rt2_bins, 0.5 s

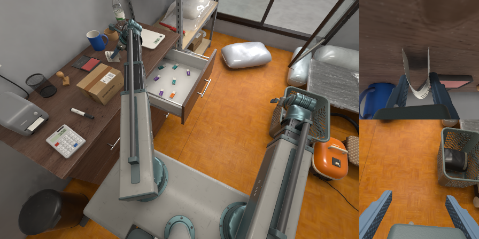R 644 -234 233, 64 -7 -77, -3 -100 7, 80. L 568 742 248, -24 67 -70, -94 -34 0, 30. Camera 21 30 861, 45 22 -87, 44 -90 0

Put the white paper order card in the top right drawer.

0 128 128 128 128 128 128 0 128 128 128 128 128 128 222
